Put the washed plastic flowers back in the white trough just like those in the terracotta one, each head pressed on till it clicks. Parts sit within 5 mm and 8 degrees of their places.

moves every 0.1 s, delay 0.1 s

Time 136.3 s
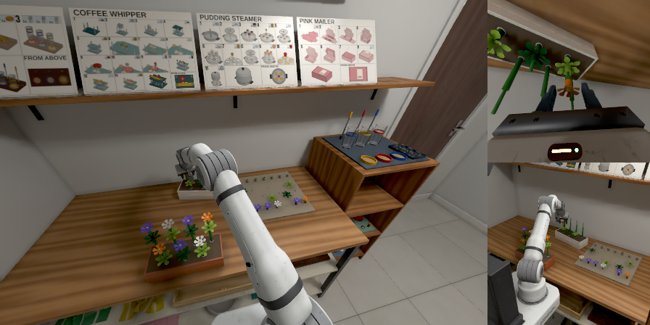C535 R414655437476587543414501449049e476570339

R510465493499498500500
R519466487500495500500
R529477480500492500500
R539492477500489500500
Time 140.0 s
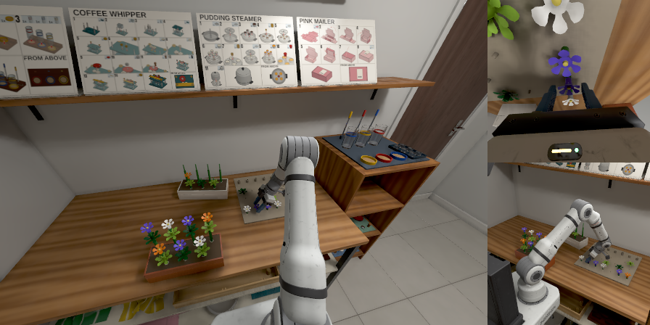C535 R513686403451587490520500402049e534564350

hold
R500500500
R500500500500500500460
R500500500500500500460
R500500500500500500460
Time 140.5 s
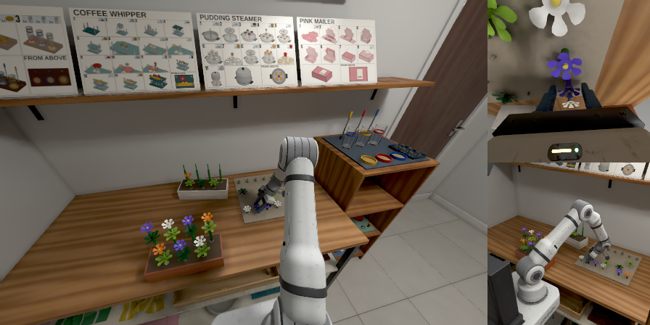C535 R513687403451587490520500402049e534565350

R500500499500500500460
R500500499500500500490
R500500500500500500490
R500500500500500500490
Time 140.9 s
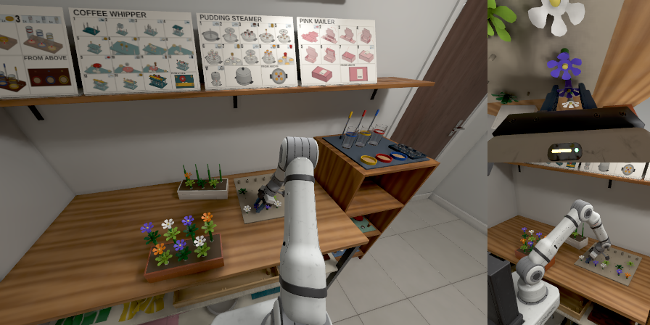C535 R513687403451587490520500402038e534565350

hold
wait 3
R500492500
R499484500
R493472503500502500500
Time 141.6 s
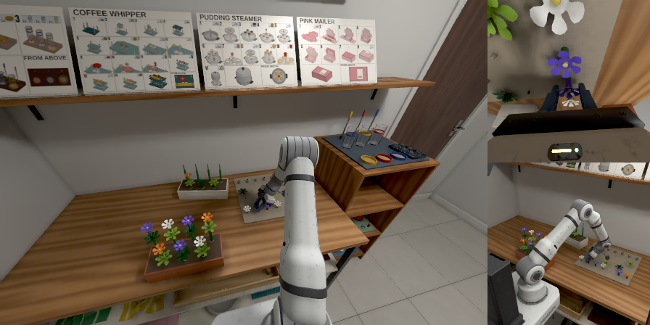C535 R513685403451587490520500402038e534564350

R484464506500504500500
R471462511500509500500
R462466514500514500500
R459471516501517500500
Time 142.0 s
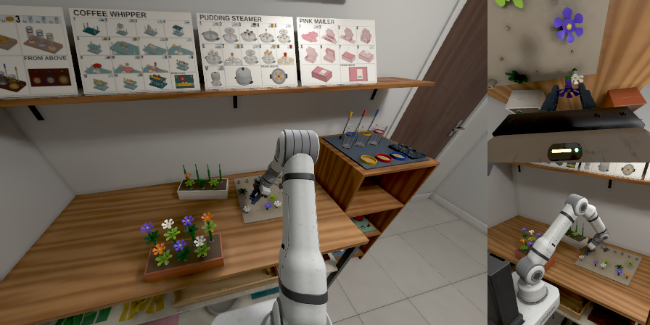C535 R504672407451587494510499401038e530556344

R460475516501518501500
R462479516500518501500
R464482516500518500500
R465484515501518500500
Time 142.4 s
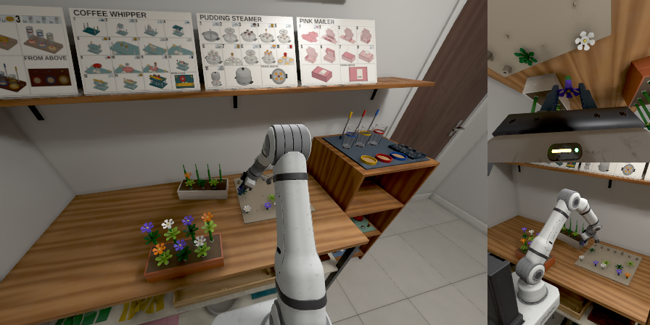C535 R488662414451587507485500401038e521551339

R466484514501519500500
R467485514500519501500
R467486515500518501500
R467486515501518500500
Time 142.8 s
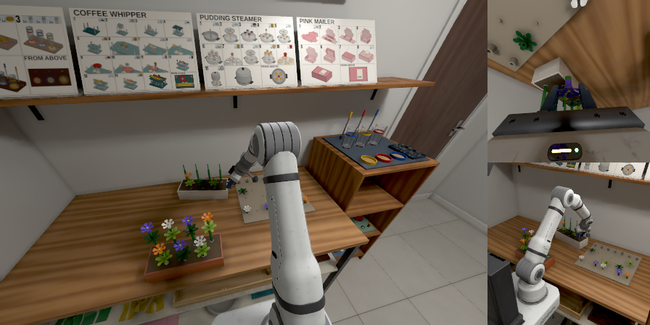C535 R474656420455587520459500409038e514548335

R467485514501518500500
R466485514500518500500
R465486515500518500500
R462486516500519500500
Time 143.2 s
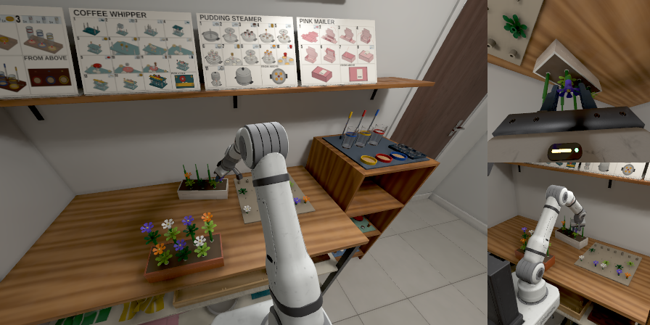C535 R460650426462587531437500423038e506548333

R459486516501519500500
R456488517501518500500
R455493518500516501500
R460502515500512501500
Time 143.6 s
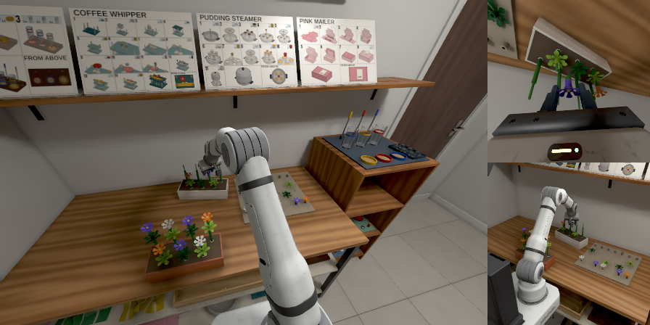C535 R442645433472587540419501441038e495551333

R470510512500507500500
R483511506
R494509502500501501500
R500506500
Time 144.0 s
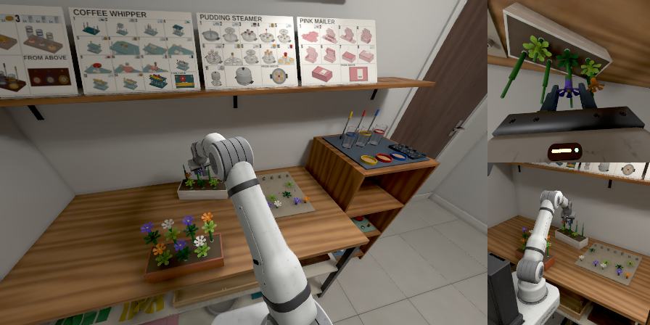C535 R432648437476587542414501449038e487559337

R501504500
R500503500
hold
hold
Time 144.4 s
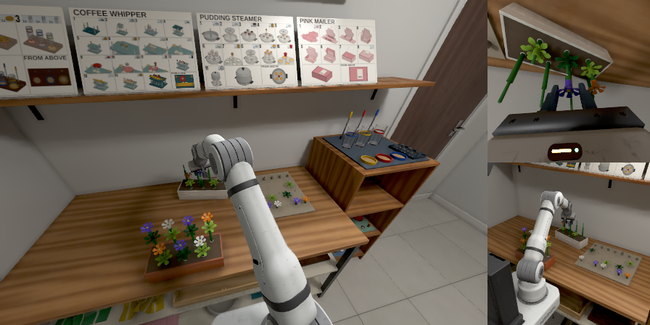C535 R431650437475587542414500449038e487560337

hold
R500501500
R500502500
R500504501
R500505501
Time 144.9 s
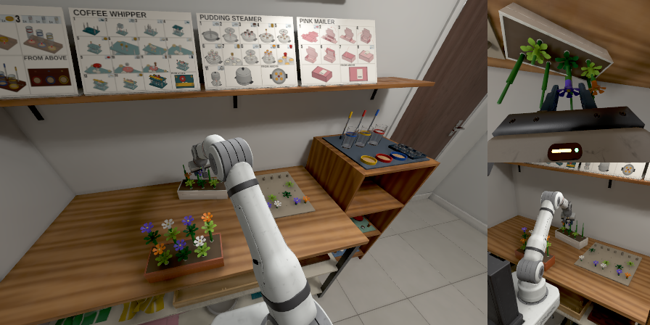C535 R431651437475587542414500449038e486560338

R500505501500499500500
R500505500
R500504500
R500504500
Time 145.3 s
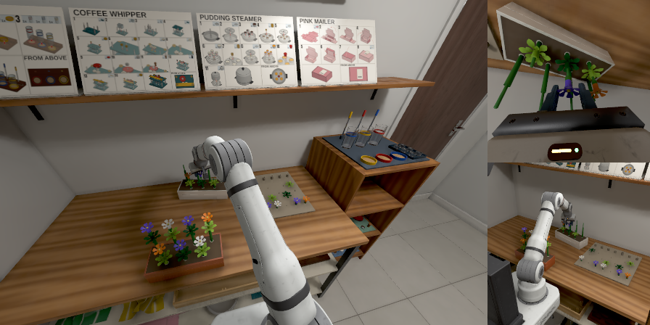C535 R431653437475587542414500448038e486562339

R500503500
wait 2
R500502500
R500503500
R500505500
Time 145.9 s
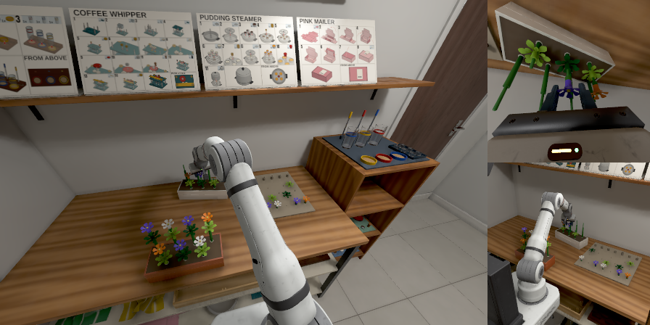C535 R431654438475587542414500448038e486562339

R500507500
R500508499
R500509499
R500511499
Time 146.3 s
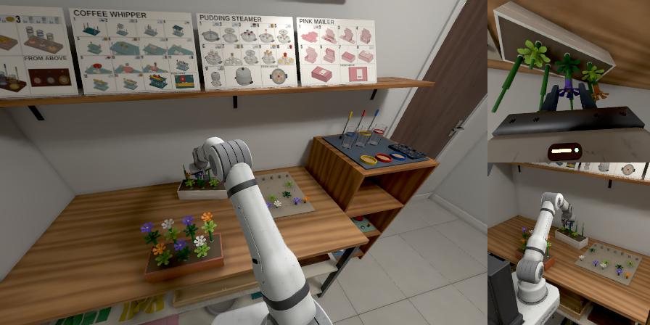C535 R431654438475587543414500448038e486562339

R500512500
R500512501
R500511500
R500513500
